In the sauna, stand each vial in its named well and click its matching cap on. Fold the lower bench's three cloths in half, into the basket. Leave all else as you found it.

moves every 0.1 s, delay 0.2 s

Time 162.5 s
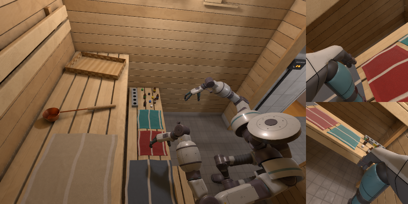C544 R637770545500600499400500497119t521486652i530630654m506630655e764760536 L543767403499600500600501504119t522514652i530370654m506370654e601741296

hold
R497500498t500503501i500497501m500496500
R492499494500501500500t500507501i500493501m500493500
R484498489500503500500t500510501i500490501m500490500
R478497484500504500500t500511500i500490500m500489500
R472496481500505500500t500510500i500490500m500489500
R468496478500505500500t500510500i500490500m500489500
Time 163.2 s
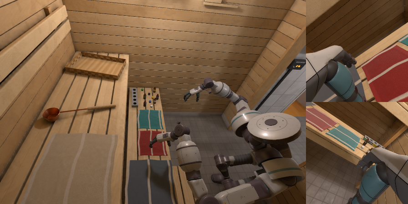C544 R631769541501600499400501500101t522497653i530619655m506620654e760758539 L543767403499600500600501504119t522514652i530370654m506370654e601741296

R465496476500505501500t500511500i500490500m500489500
R465496475500506501500t500511500i500490500m500489500
R465495475500506501500t500511500i500490500m500489500
R465495475500506501500t500504500i500498500m500499500
R465496475500506500500t501515499i500491499m500495499
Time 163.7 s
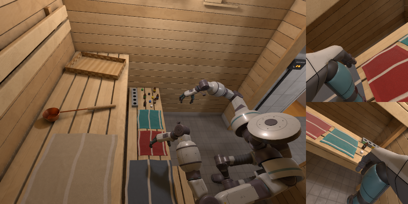C544 R613767529501600499401501511068t521513653i530602655m506602655e744750548 L543767403499600500600501504119t522514652i530370654m506370654e601741296

R465496475500506500500t499500500i500498500m500498500e462473514
R465496476500505501500t499500500m500499500
R466496476500505501500t500496500i500501500m500499500
R470496479500505501500t500499500m500499500
R475497483500504500500
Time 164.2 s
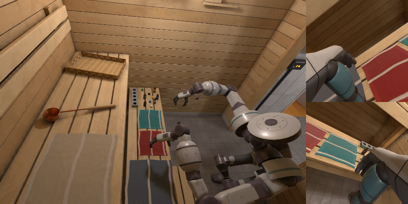C544 R595764517500600499402501521061t521518653i530598655m506599654e724736555 L543767403499600500600501504119t522514652i530370654m506370654e601741296

R482498488500503500500
R489499492500502501500
R494499496
hold
R500500500500500500500
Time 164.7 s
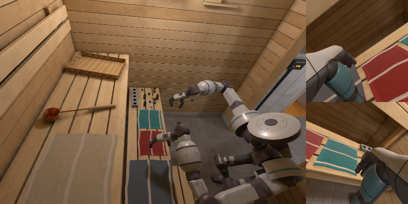C544 R586763511500600500403500526060t521517653i530598654m506598654e713729556 L543767403499600500600501504119t522514652i530370654m506370654e601741296

hold
R500500500
B502498500
B506492500
B512483500
B518475500
B523470500
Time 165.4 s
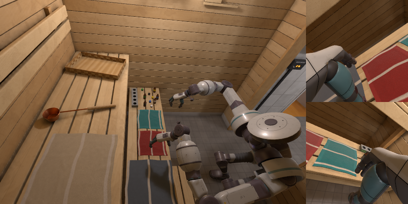C544 R585763513500600500403500526060t521517653i530598654m506598654e710729559 L542767404499600500600501504119t522514652i530370654m506370654e599741299

B525468500
B525467500
B523470499
B519474499
B514481500
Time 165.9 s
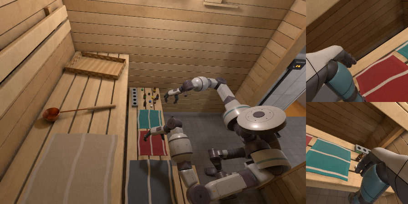C544 R572763528500600500403500526060t521517653i530598654m506598654e698729575 L529767420499600500600501504119t522514652i530370654m506370654e586741315

B508490501
hold
B500500500
B500499499
B501497499
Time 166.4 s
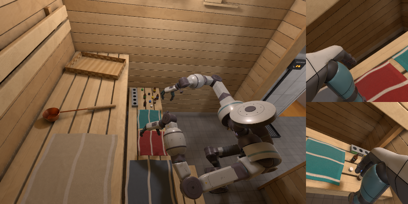C544 R567763535500600500403500526060t521517653i530598654m506598654e694729580 L524767427500600500600500504119t522514652i530370654m506370654e582741320

B503496500
B504496500
B504495500
B504494500
B505493500
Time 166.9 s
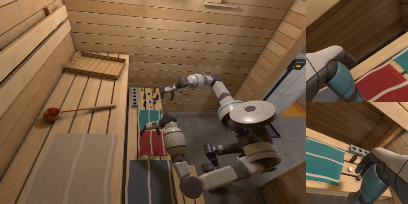C544 R566763537500600500403500526060t521517653i530598654m506598654e693729581 L523767428499600500600501504119t522514652i530370654m506370654e581741322

B505493500
B506493500
B506492500
B506492500
B506491500
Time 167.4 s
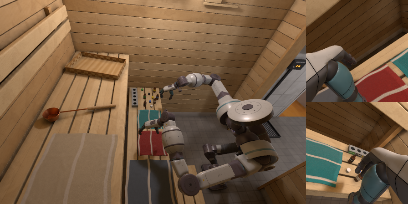C544 R563763540500600500403500526060t521517653i530598654m506598654e690729585 L520767432499600500600501504119t522514652i530370654m506370654e578741325

B507491500
B507491500
B507491500
B507491500
B507491500
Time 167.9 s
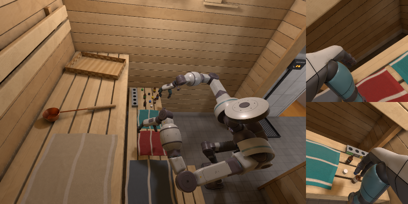C544 R560763545500600500403500526060t521517653i530598654m506598654e686729589 L517767436499600500600501504119t522514652i530370654m506370654e574741330

B506491500
B506492500
B506492500
B506493500
B505493500
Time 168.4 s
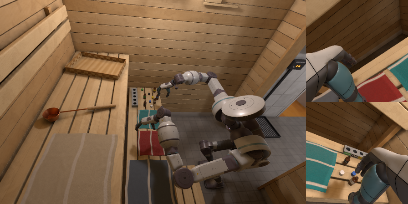C544 R556763549500600500403500526060t521517653i530598654m506598654e683729594 L513767440499600500600501504119t522514652i530370654m506370654e571741334

B505493500
B505494500
B504495500
B503496500
B502497500
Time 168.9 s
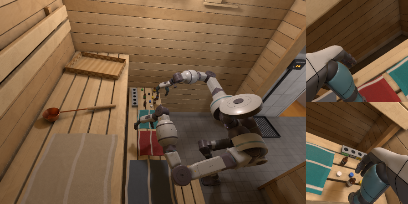C544 R553763552500600500403500526060t521517653i530598654m506598654e680729597 L511767444499600500600501504119t522514652i530370654m506370654e568741337

B502497500
hold
hold
hold
B501499500
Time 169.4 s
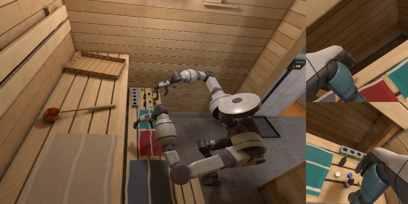C544 R552763554500600500403500526060t521517653i530598654m506598654e679729598 L509767445499600500600501504119t522514652i530370654m506370654e567741338

hold
B502498500
B502498500
B502497500
B502497500
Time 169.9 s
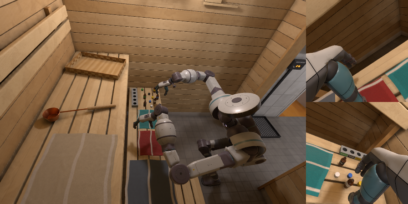C544 R552763554500600500403500526060t521517653i530598654m506598654e678729599 L509767446499600500600501504119t522514652i530370654m506370654e567741339

B502496500
B503496500
B503496500
B503496500
B503496500
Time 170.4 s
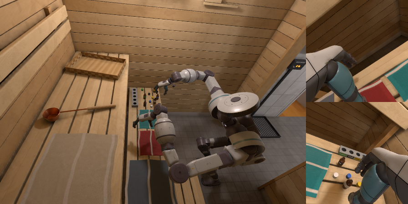C544 R550763556500600500403500526060t521517653i530598654m506598654e677729600 L508767447499600500600501504119t522514652i530370654m506370654e565741341

B504496500
B504495500
B503495500
B503496500
B503497499
